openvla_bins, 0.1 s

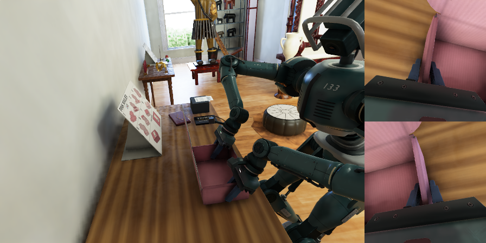R 135 143 923, -47 82 34, -10 -43 90, 24. L 157 251 717, -48 79 39, -9 -48 87, 24. Base. Camera 1379, -8 -88 -47

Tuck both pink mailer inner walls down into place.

129 125 127 131 127 131 56 128 126 126 126 125 129 56 128 128 128
